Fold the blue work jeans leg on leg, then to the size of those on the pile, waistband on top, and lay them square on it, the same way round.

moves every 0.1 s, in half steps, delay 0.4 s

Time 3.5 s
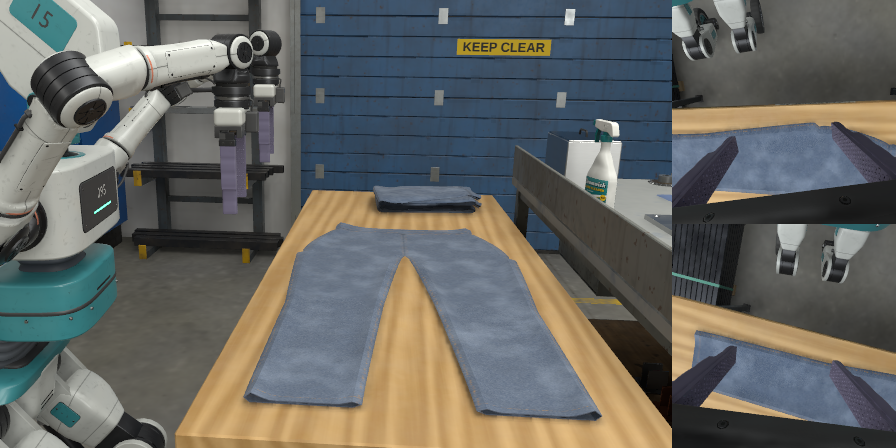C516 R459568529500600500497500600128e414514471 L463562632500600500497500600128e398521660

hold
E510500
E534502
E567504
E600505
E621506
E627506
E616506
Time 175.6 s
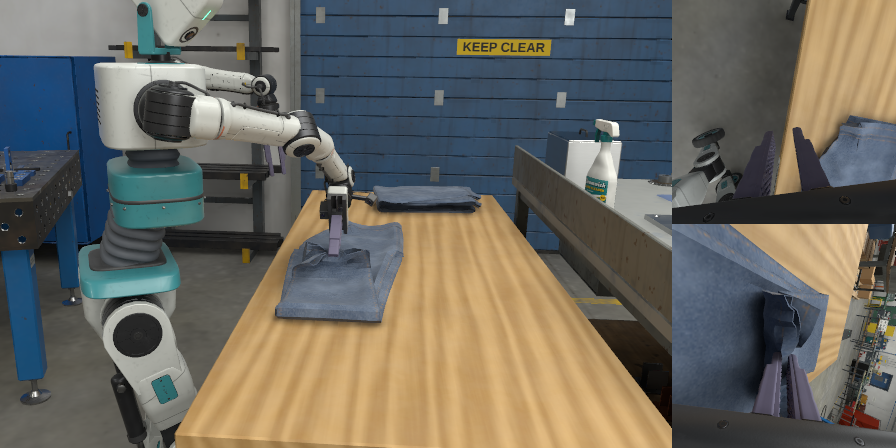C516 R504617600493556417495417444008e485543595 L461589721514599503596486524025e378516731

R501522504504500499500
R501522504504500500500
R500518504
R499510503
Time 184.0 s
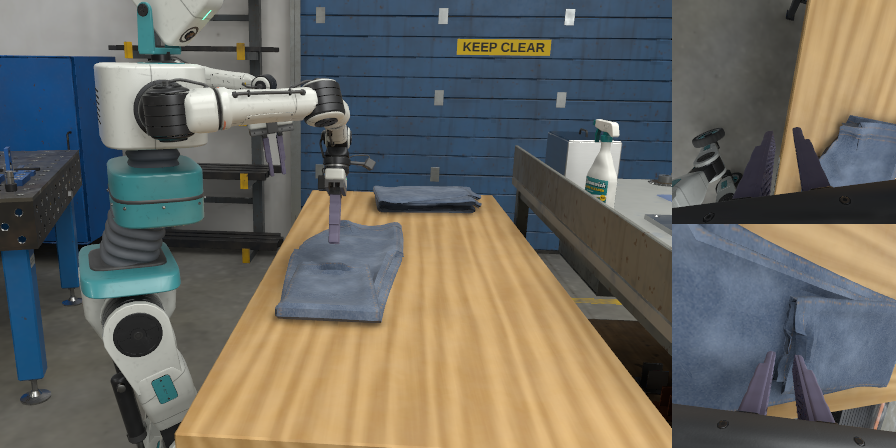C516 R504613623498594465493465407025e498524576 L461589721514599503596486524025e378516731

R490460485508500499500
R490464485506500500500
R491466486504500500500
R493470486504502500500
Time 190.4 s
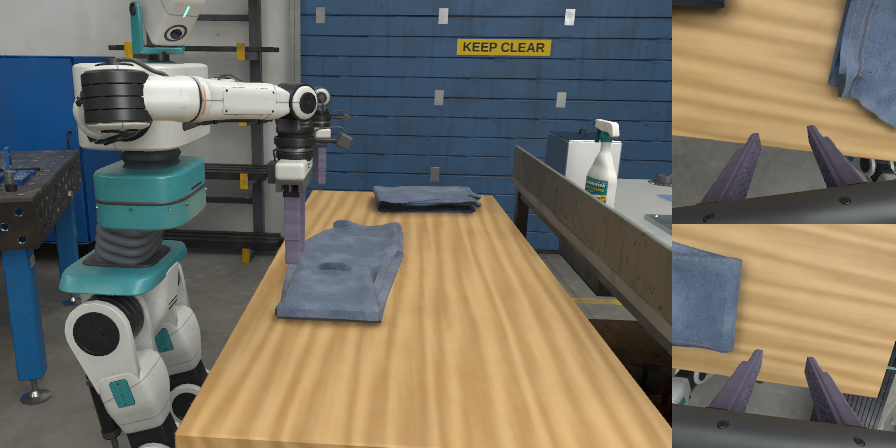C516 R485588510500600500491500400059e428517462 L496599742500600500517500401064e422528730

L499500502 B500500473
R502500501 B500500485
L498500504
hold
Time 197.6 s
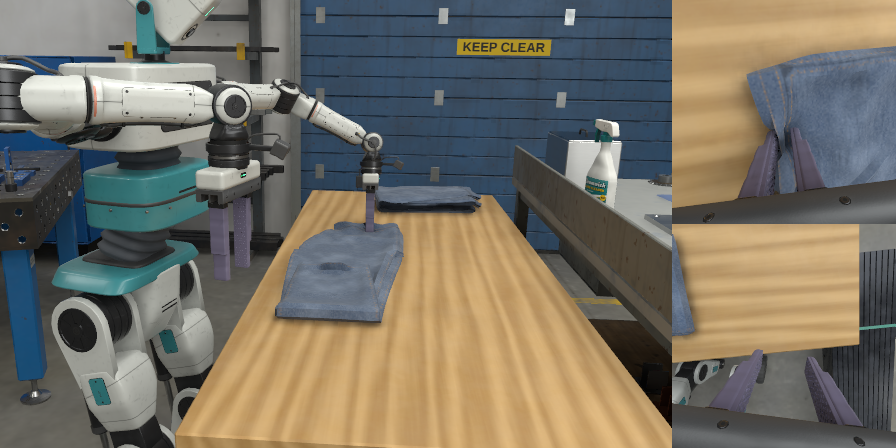C516 R464588491500600500468500405059e397516457 L532630710499599485493485401019e465530713

hold
L498506498500500500497
hold
hold
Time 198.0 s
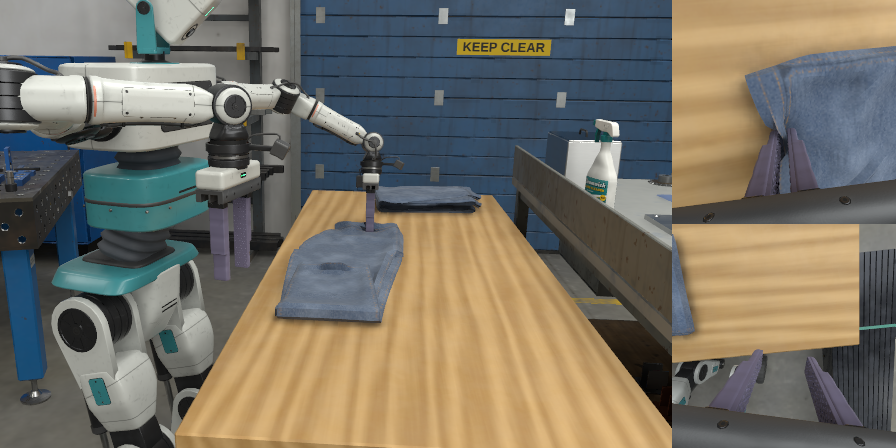C516 R464588491500600500468500405059e397516457 L532630709499599484492484402011e466530713

L498496498498500502500
L498486498496500502497
L500476496496500500500
L500468494496500500500
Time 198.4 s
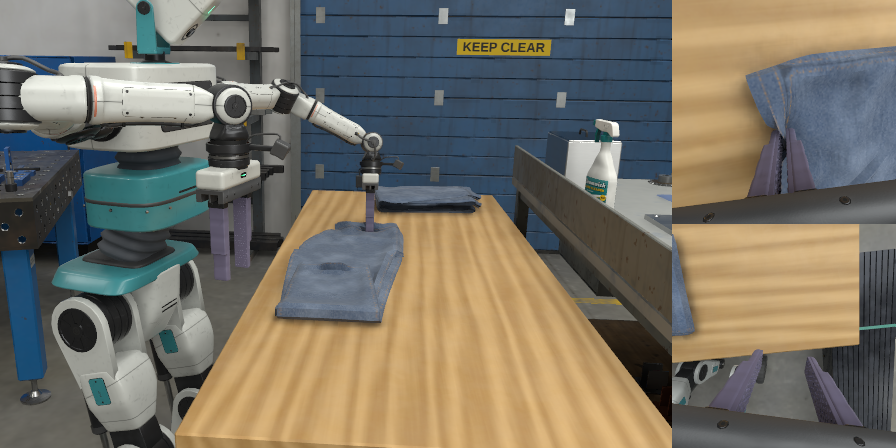C516 R464588491500600500468500405059e397516457 L532630709500599485492485401008e465530714

L500460492494500500500
L500458492494500500500
L498456490496500500500
L498454488496500502500
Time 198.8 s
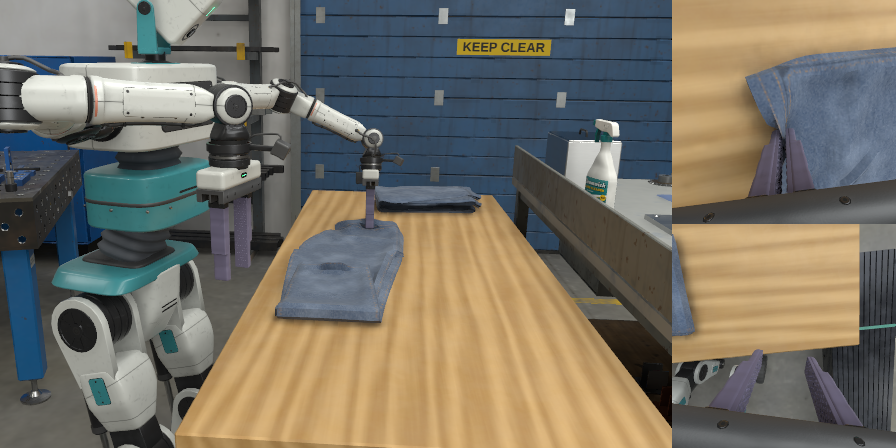C516 R464588491500600500468500405059e397516457 L531626709499598482493482402007e464530714

L500454486496500502500
L500458484496500500500
L498462484
L498464484498500500500
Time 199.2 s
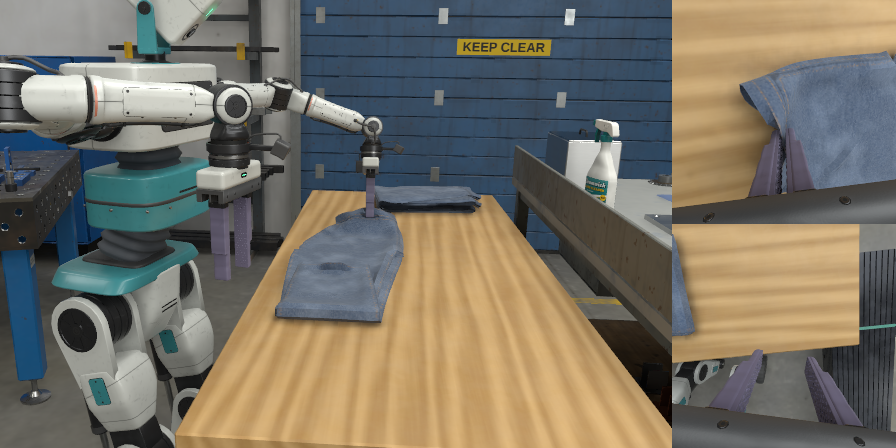C516 R464588491500600500468500405059e397516457 L531617707499598479493479403007e461529716

L500470486
L500476488
L500488494
L500496498
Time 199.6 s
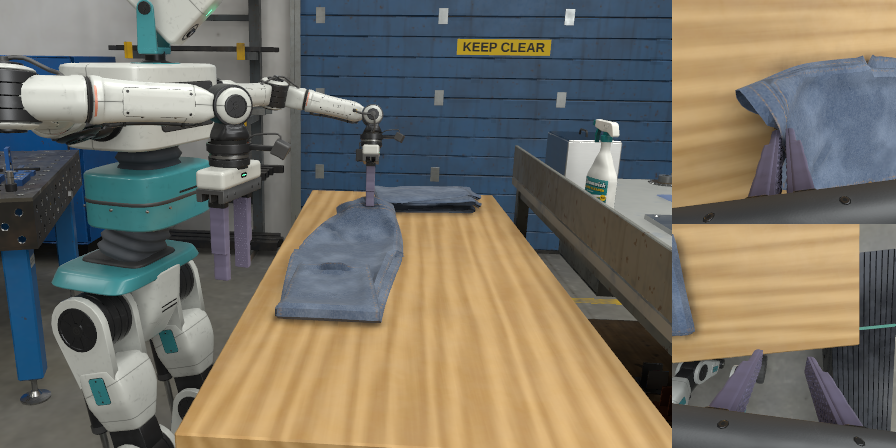C516 R464588491500600500468500405059e397516457 L531608703499597477493477403007e458528717

hold
hold
hold
hold
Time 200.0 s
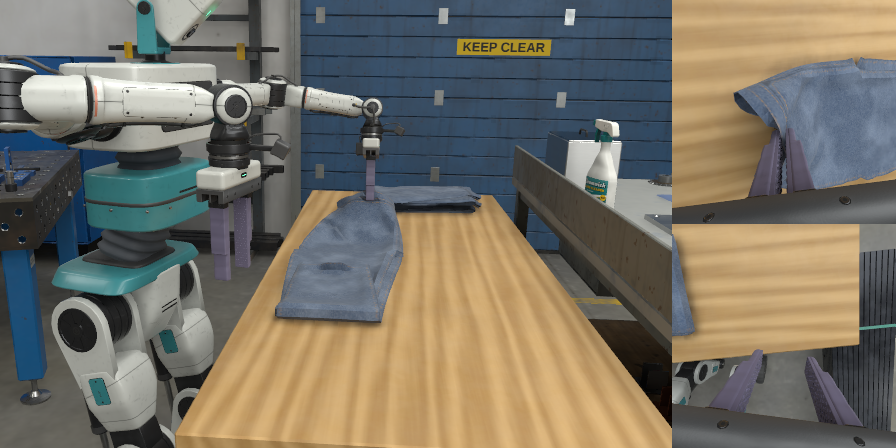C516 R464588491500600500468500405059e397516457 L531604701498597476493476403007e457528718

hold
L500484492
L500468482
L497460476502500500500
L497456472504500500500
L497452470
L497448466502500500500
L495446460504500500500
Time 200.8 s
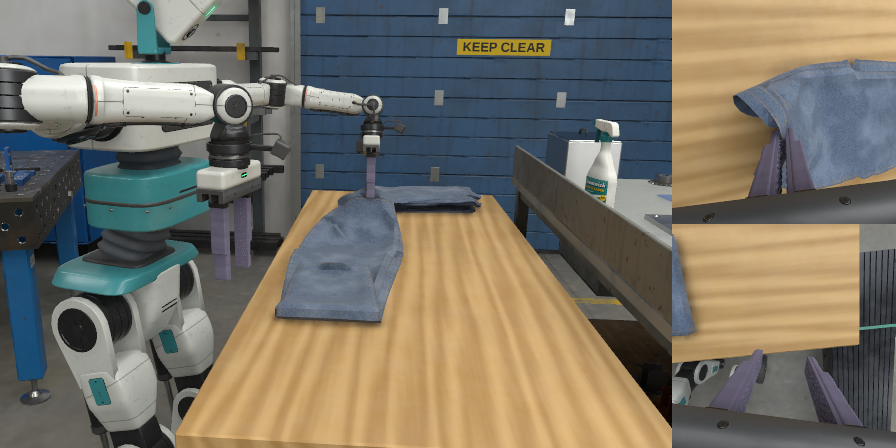C516 R464588491500600500468500405059e397516457 L531601700498597476493476403007e457528718

L497444454506500500500
L497444450506500500500
L497444444504500500500
L495448438506500500500
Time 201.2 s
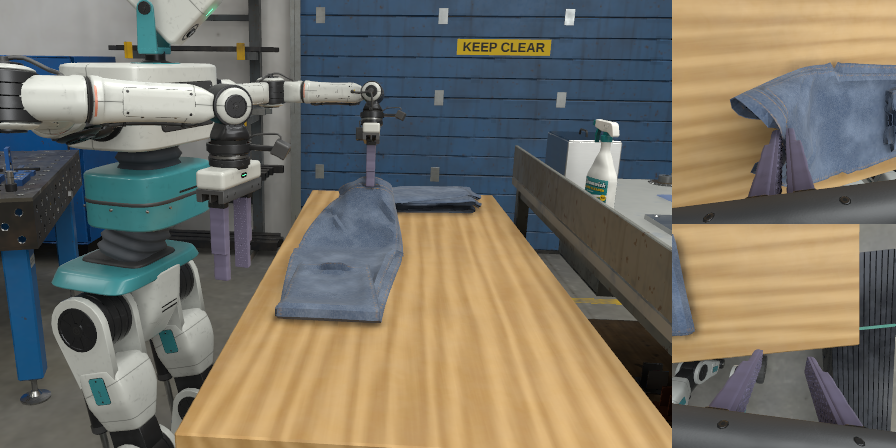C516 R464588491500600500468500405059e397516457 L530591693499598479493479403007e457527718

L494450432506502500500e528472481
L494456426508500500500
L494458422508500500500
L492464420508500500500
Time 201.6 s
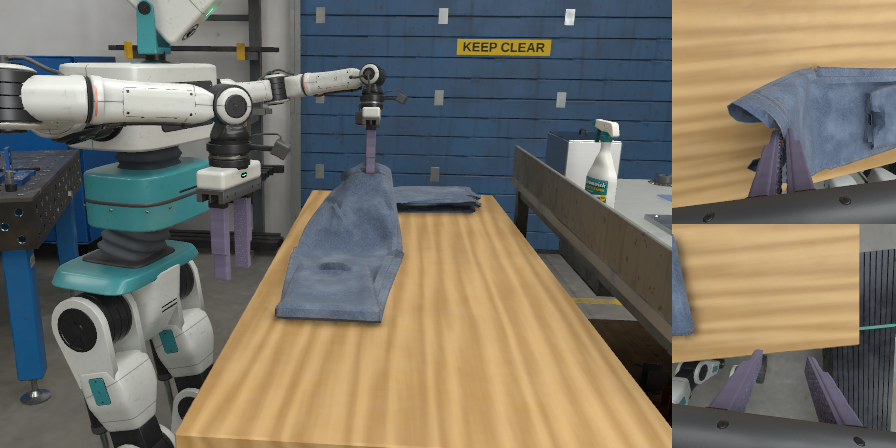C516 R464588491500600500468500405059e397516457 L529579682499599483493483402007e459525717

L492466418508500500500
L492470414508500500500
L494472414508500500500
L494476414508500500500
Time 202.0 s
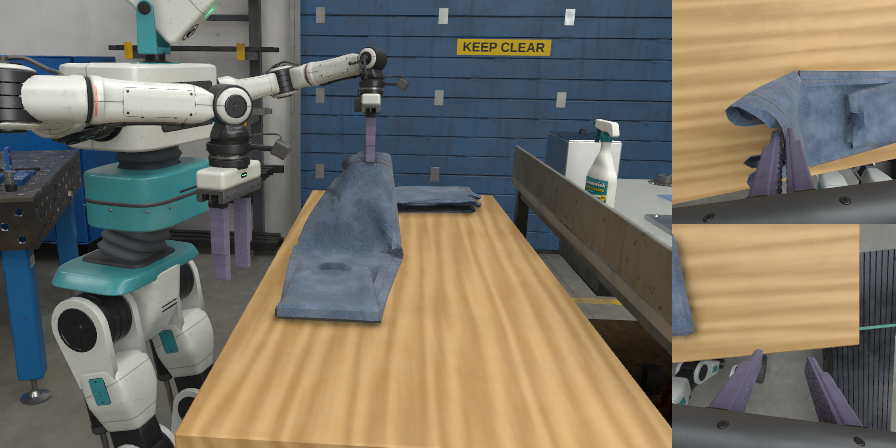C516 R464588491500600500468500405059e397516457 L528569666500599490492490401007e466519712

L492480414508500500500e543464443
L492486414508500500500e541462437
L494490414508500500500e538466433
L494498416508500498500
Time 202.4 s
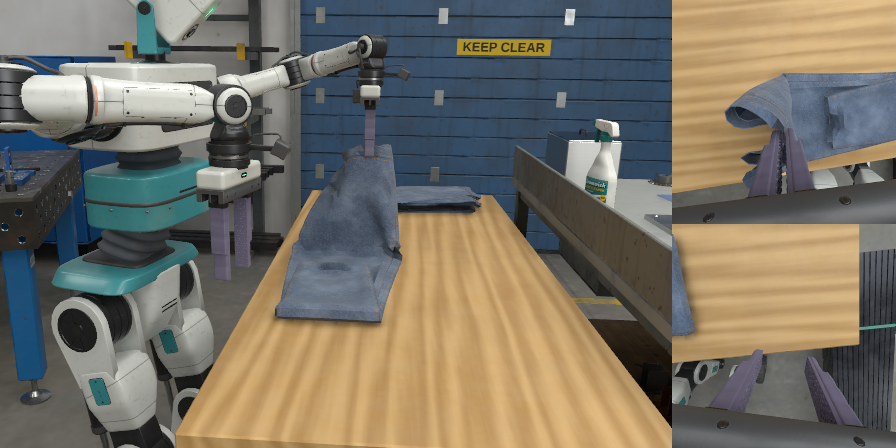C516 R464588491500600500468500405059e397516457 L527562648500600496492496400007e476512703

L494504420508500498500
L494508422508500500500
L494512426508500500500
L494516430508500498500
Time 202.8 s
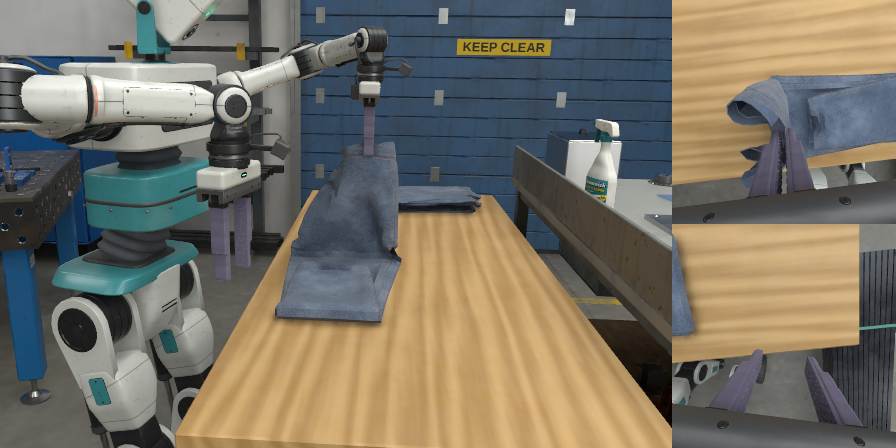C516 R464588491500600499468500405059e397516457 L525559629500600503492503400007e485504689

L494518434508500498500
L495518440508500500500
L495520444508500500500
L497522450506500498500
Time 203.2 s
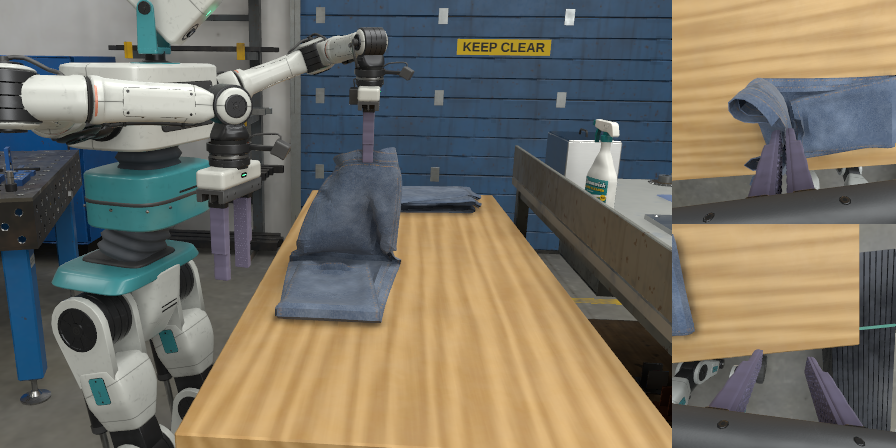C516 R464588491500600499468500405059e397516457 L524561612500599510493510401007e492501673

L497522456506502498500
L497518462e503498452
L497514466504500500500
L500508480
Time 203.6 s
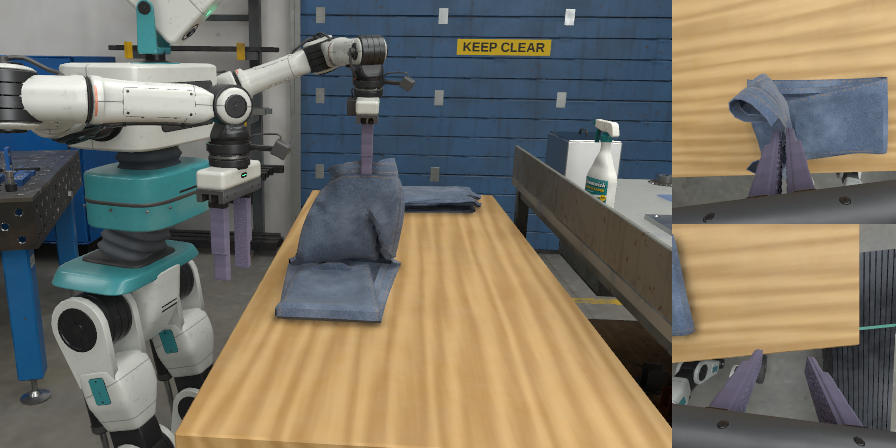C516 R464588491500600500468500405059e397516457 L523566599501599517493517402007e496501658

hold
hold
hold
hold
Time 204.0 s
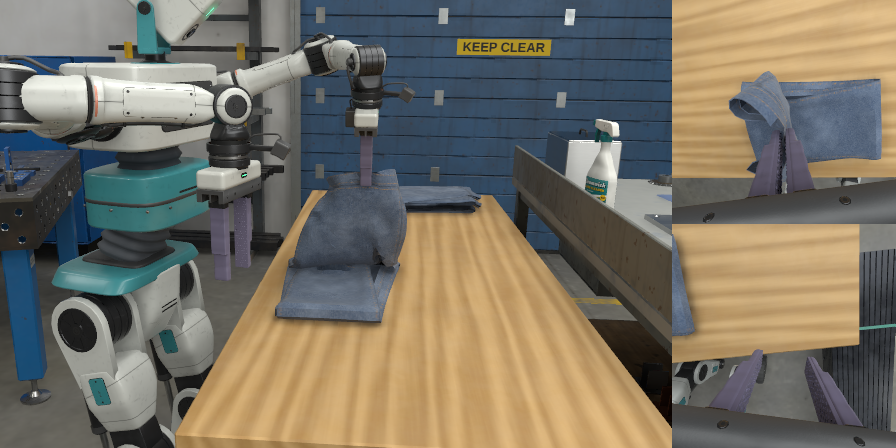C516 R464588491500600500468500405059e397516457 L522570590502598521492521402007e497501647

hold
hold
hold
hold
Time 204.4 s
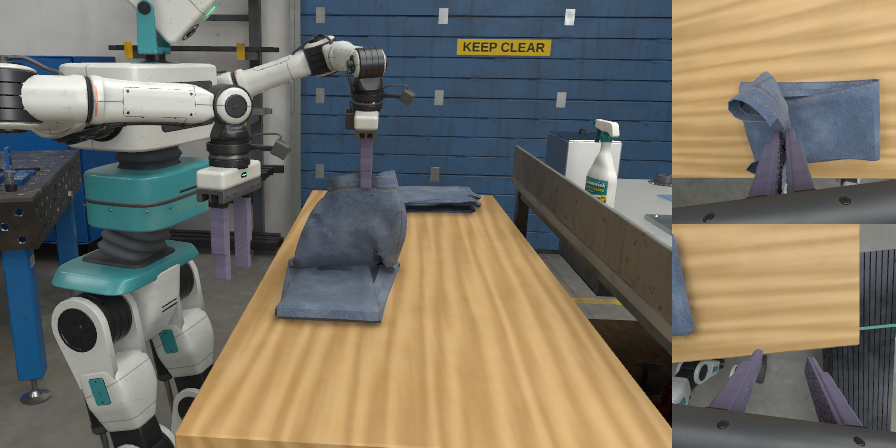C516 R464588491500600500468500405059e397516457 L522571589502598521492521402007e497501646

hold
hold
hold
hold
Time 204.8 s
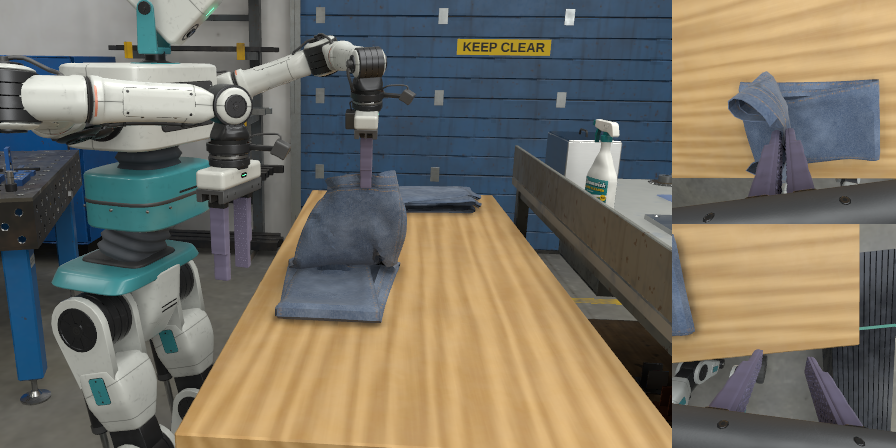C516 R464588491500600500468500405059e397516457 L522571589502598521492521402007e497501646

hold
hold
hold
hold
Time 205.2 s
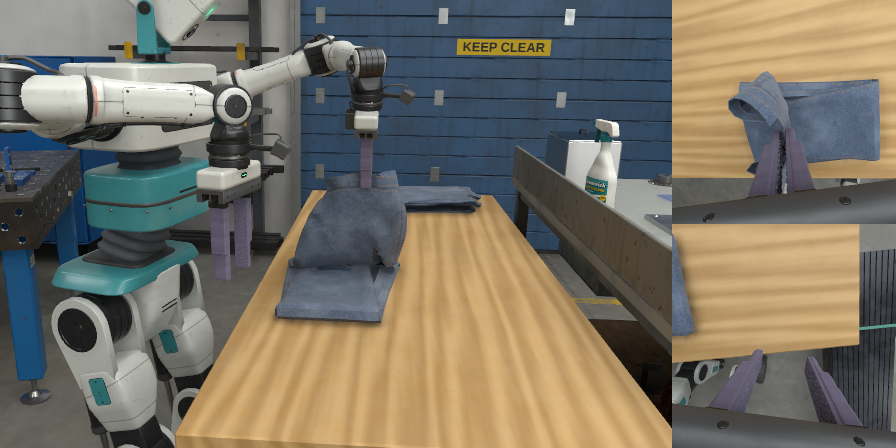C516 R464588491500600500468500405059e397516457 L522571589502598521492521402007e497501646

hold
L498498502 B500500499
R498500498 L498498504 B500500497
R496500498 L500498504500498500500 B500500495
R494500496500502500500 L500498506 B501500493
R494500496 L498500508 B501500492
R494500496500502500500 L498500512502498500500 B501500490
R494500496 L499498516502496500500 B501500489
R494500496 L499498516500496500500 B501500487
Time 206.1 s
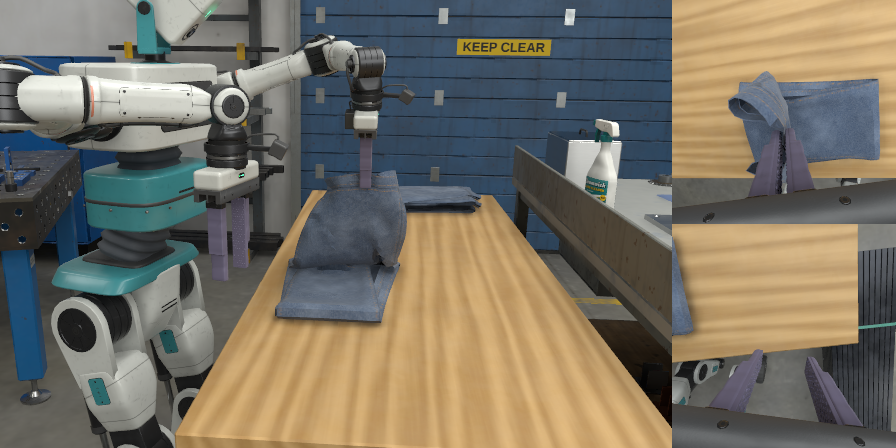C516 R463588491500600500467500406059e395517457 L522571589502598521492521402007e497501646

R496500498500502500500 L499498520500496500500 B501500486
R496500498 L498498524500494500500 B501500484
R496500496 L498498526500494500500 B501500483
R494500497 L498498526500494500500 B502500482
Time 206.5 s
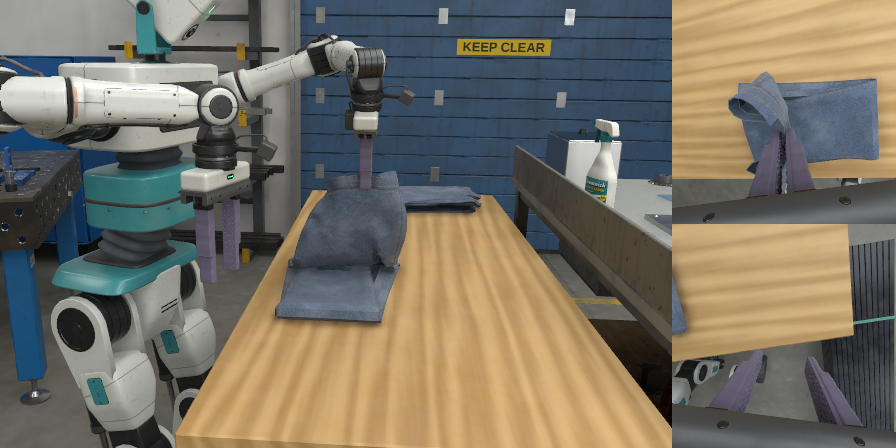C516 R459588488500600500463500407059e390517457 L522571588502598521491521403007e499501645

R496500498500502500500 L497498530500494500500 B502500481
R498500498 L498500532502494500500 B502500480
R496500499 L499500535502492500500 B501500479
R496500499 L498498537500492500500 B502500479
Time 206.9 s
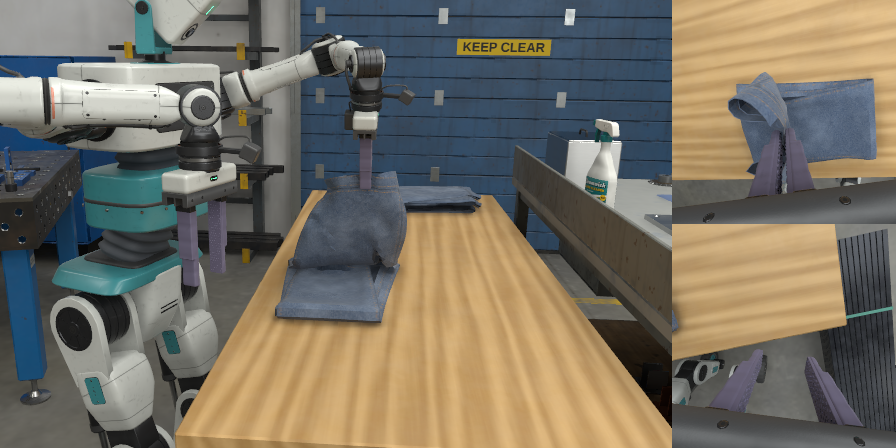C516 R453588484500600500458500409059e383517457 L522571586502598521490521403007e502501645

R496500499 L498498539500492500500 B502500478
R498500498 L499498539500492500500 B502500477
R495500497500502500500 L498498539500492502500 B502500476
L497498542500490502500 B502500476
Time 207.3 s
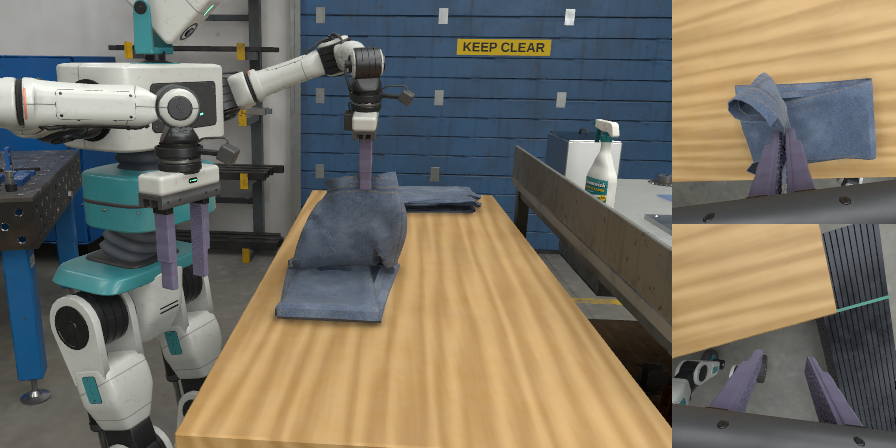C516 R446588480500600500452500412059e374518457 L522571585503598521489521403007e506501645

L498500542502490500500 B502500476
L499498544502490499500 B502500476
R498500501 L500498544500490500500 B502500476
L499498544500492500500 B502500476
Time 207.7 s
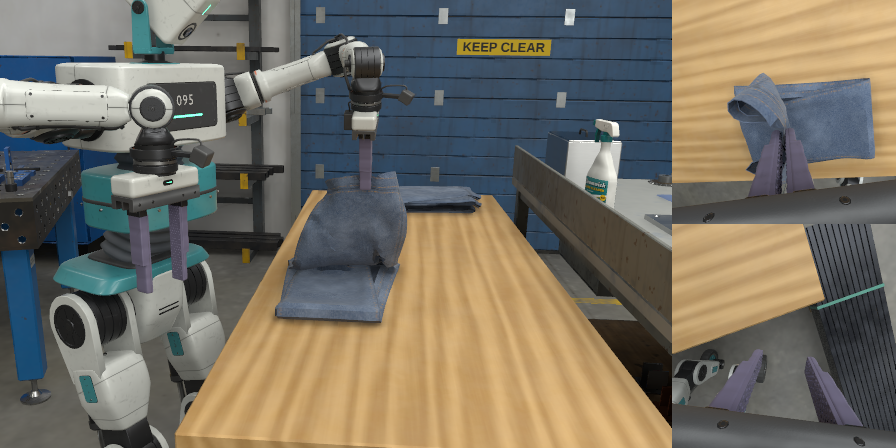C516 R438588476500600500445500416059e365518459 L522571585503598520488520403007e510502645

L498498545502492499500 B502500476
L498498543503490501500 B502500476
L499500543501490502500 B502500476
R502500499 L499498543500490500500 B502500477
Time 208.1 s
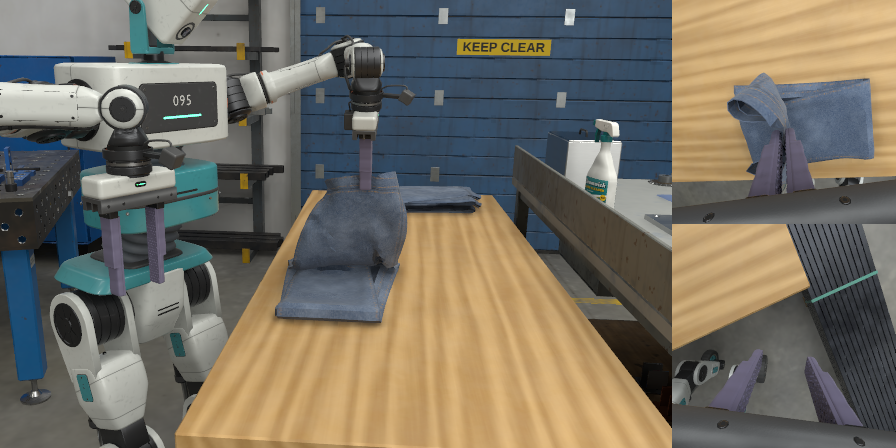C516 R430588472500600500439500421059e355518461 L522571584503598520489520403007e514503645

L500498543500490500500 B502500478
R503500501 L498498542502492499500 B501500479
R503500501 L498500540502492499500 B501500480
R503500501500498500500 L498498538500492500500e491504537 B502500481
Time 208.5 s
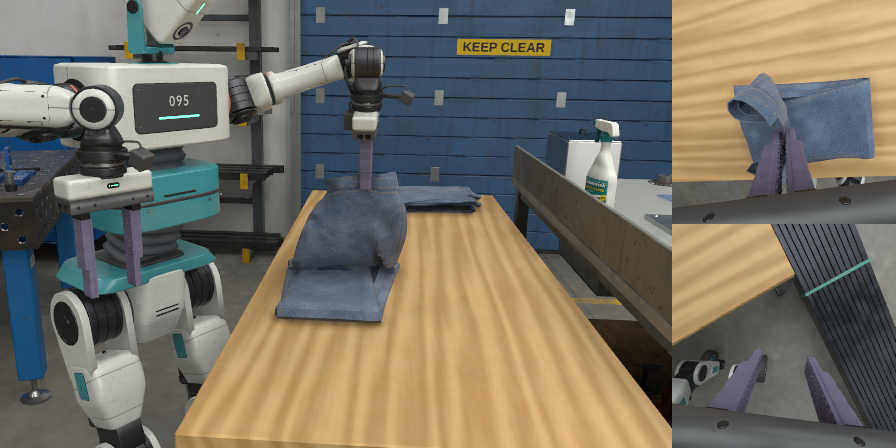C516 R421588470500600500433500425059e346518464 L522571584502598521489521403007e517504645

R504500500 L498498537501492502500e491502536 B502500481
L499500534501492502500 B501500482
R503500501 L500498534502492499500 B501500484
R504500500 L497498533502494499500 B501500486
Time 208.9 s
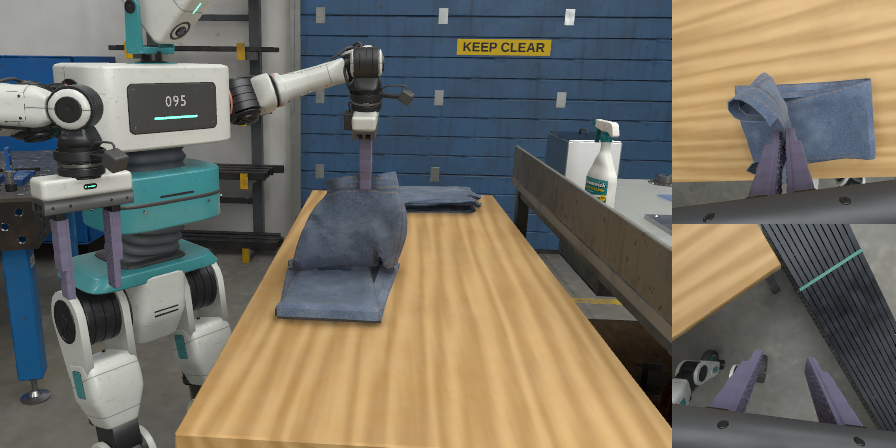C516 R414588468500600500429500430059e339518467 L522571585503598521489521403007e520507646

R507500501500498500500 L500498530500494500500 B501500487
R507500501 L501500527500494500500 B501500488
L500498523500494500500 B501500490
R504500500 L498498520 B501500491
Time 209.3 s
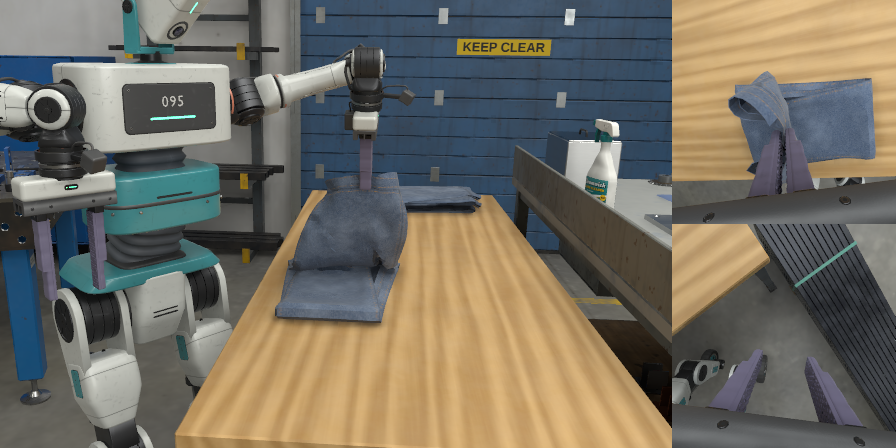C516 R409588467500600500426500433059e334518470 L522571586502598521490521403007e522508647

R506500499500498500500 L500498519503496501500 B501500493
R507500500 L500500516503496501500 B501500494
R506500501500498500500 L501500513 B500500496
R506500501 L499498510500498500500
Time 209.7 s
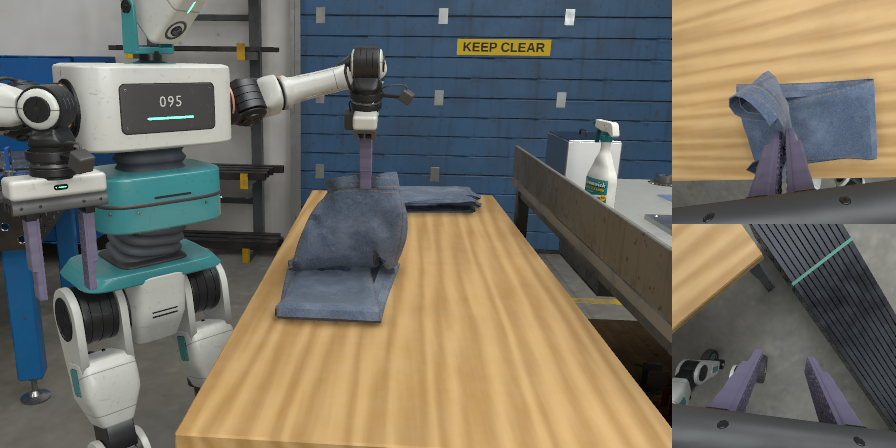C516 R406588467500600500424500435059e331517471 L522571587502598520491520403007e523511648

R507500500500498500500 L498498508
R507500500 L500498507500498500500
R506500501
L501498502
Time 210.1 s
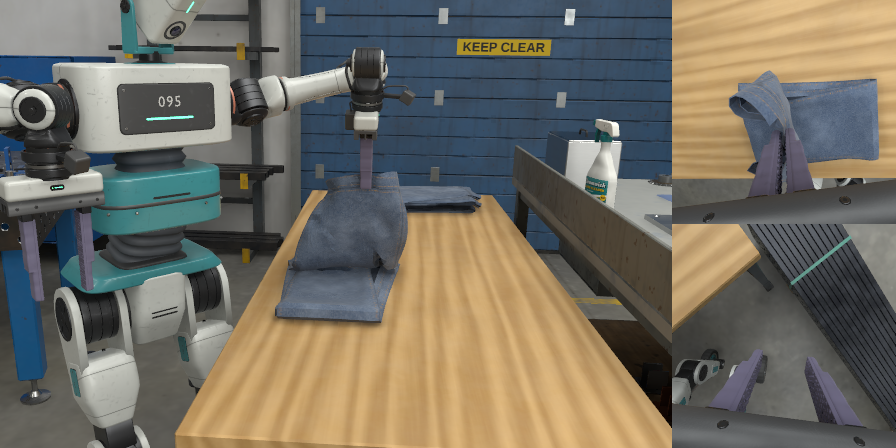C516 R405588466500600500423500436059e330517472 L522571588502598521491521403007e523512648

hold
hold
hold
L499500498
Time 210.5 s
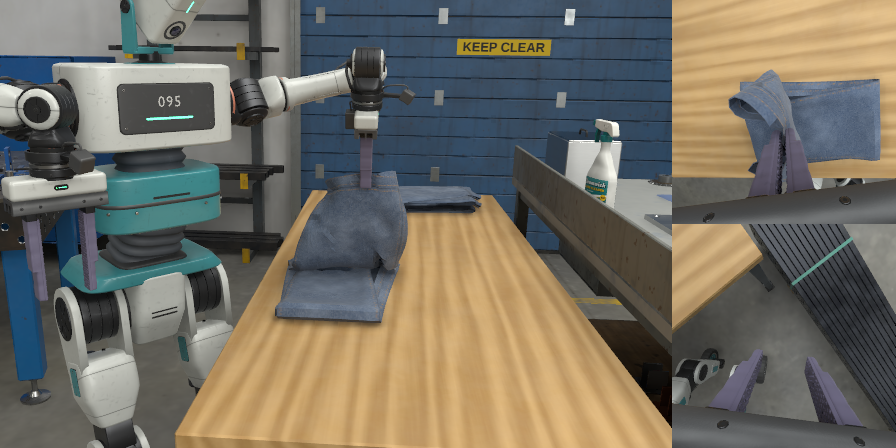C516 R406588466500600500424500435059e332517471 L522571589502598521492521402007e523513650

L499502491504500500500
L499506484509500499500
L498510478512500500500
L499512475513500499500
L498516471515500498500
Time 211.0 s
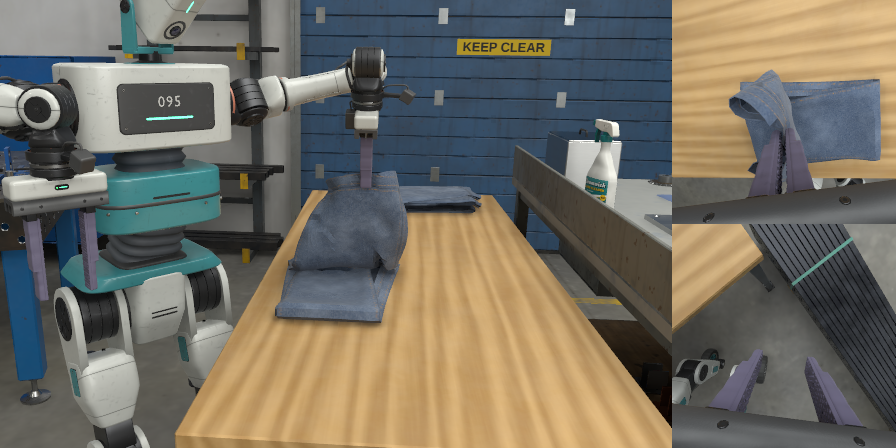C516 R406588466500600500424500435059e332517471 L522571589502598521492521403007e523513650

L497518469518500498500
L496520467518500498500
L498524466518500498500
L498526466518500498500
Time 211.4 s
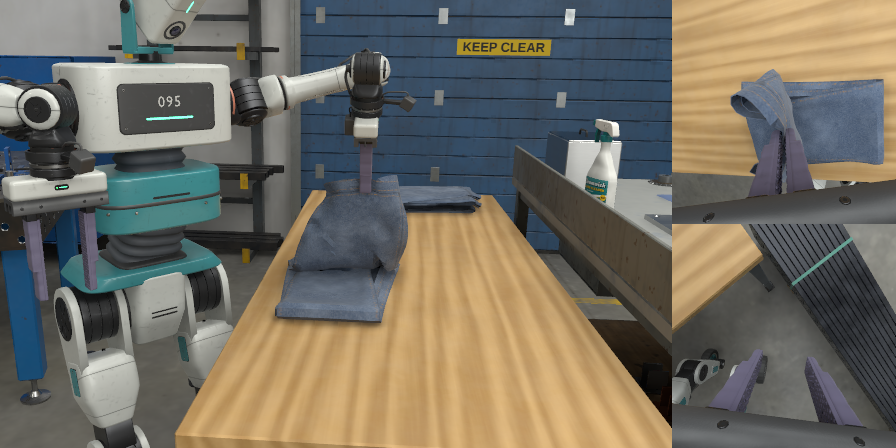C516 R406588466500600500424500435059e332517471 L522573585502596529492529405007e525510641

L498528466518500498500
L498530466520500497500
L498530466521500499500
L496532467518500498500
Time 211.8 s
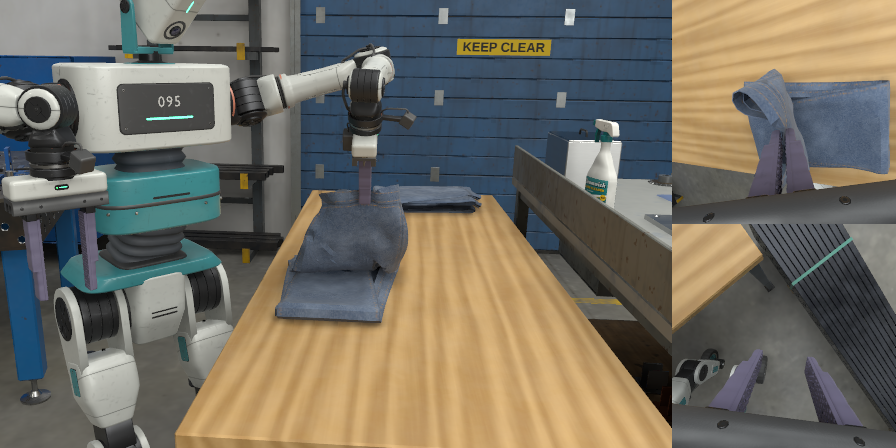C516 R406588466500600500424500435059e332517471 L521578578503591542493542409007e527507624

L497534469518500498500
L497534473518500498500
L499532475515500498500
L498530478512502497500
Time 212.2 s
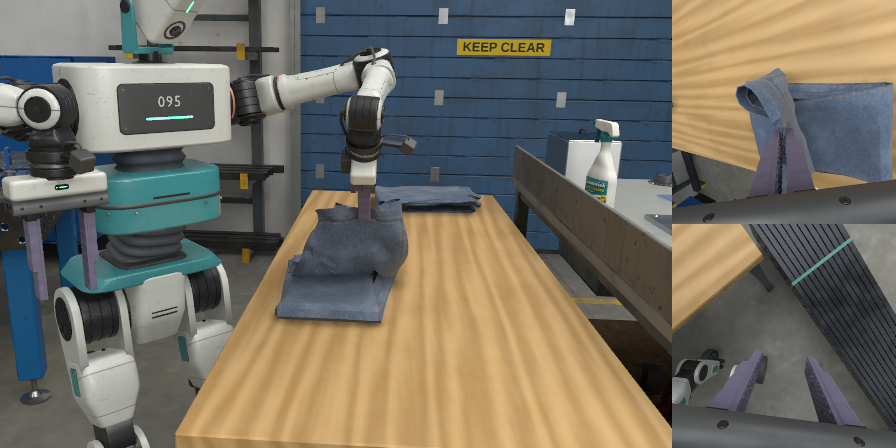C516 R406588466500600500424500435059e332517471 L521584571504583555494555417007e526509606

L499530479511502498500
L499526484511500498500
L499520487509500499500
L499512491
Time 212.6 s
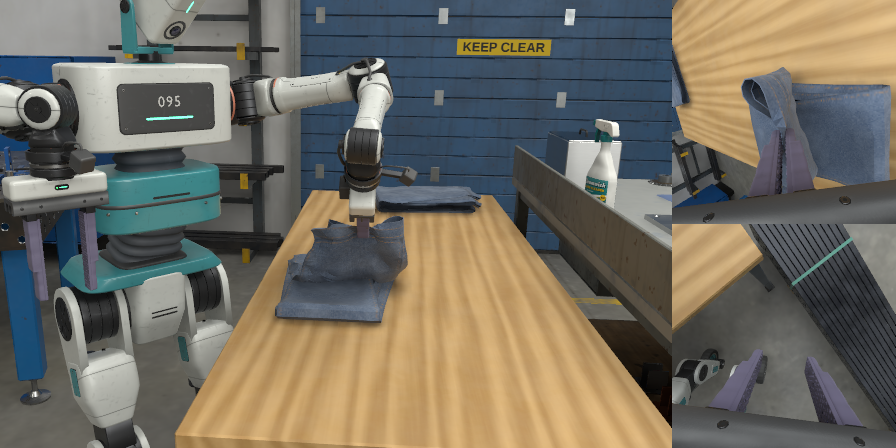C516 R406588466500600500424500435059e332517471 L520592565505575566495566425007e523515591

hold
hold
hold
E501500
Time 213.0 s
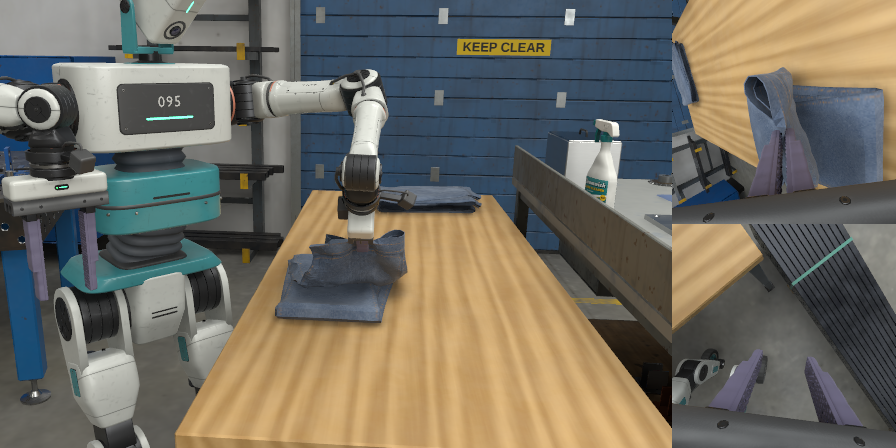C516 R406588466500600500424500435059e332517471 L520597561506570571495572430007e519521582

E516502
E540506
E562510
E566511
